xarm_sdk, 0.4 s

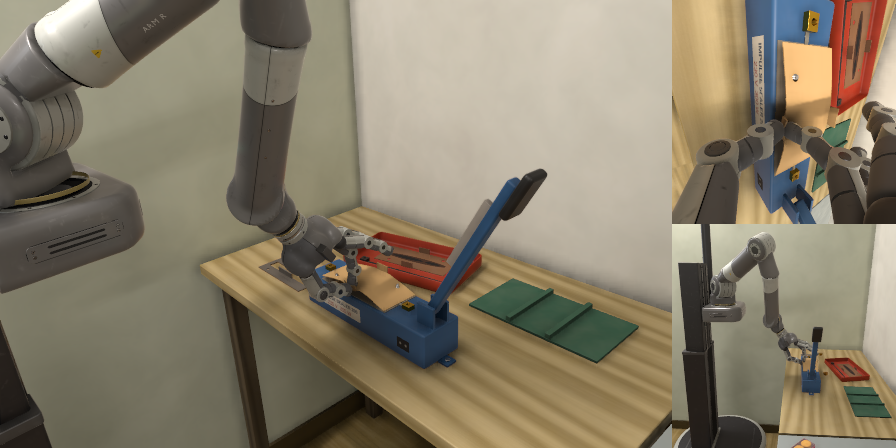R 499 -118 100, 59 -5 -80, 80 -7 59, 0, tips 0 -11 176, 30 95 176, 0 9 178, -30 95 176. Base. Camera -112 -789 593, 61 69 -38, 72 -68 -8
arm.set_servo_cartesian([499.5, -117.5, 100.0, 143.6, 0.1, 84.9])
arm.set_gripper_position(0)
arm.move_thumb(0.0, -11.3, 175.6)
arm.move_index(30.3, 95.5, 176.3)
arm.move_middle(0.0, 8.6, 177.8)
arm.move_ring(-30.3, 94.6, 176.1)
base.move(0.0, 0.0, 0.0)

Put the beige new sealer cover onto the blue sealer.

arm.set_servo_cartesian([500.5, -118.0, 97.2, 150.9, -0.1, 84.9])
arm.move_thumb(0.0, -2.2, 171.0)
arm.move_index(30.3, 95.4, 176.3)
arm.move_middle(0.0, -6.3, 170.9)
arm.move_ring(-30.3, 95.2, 175.7)
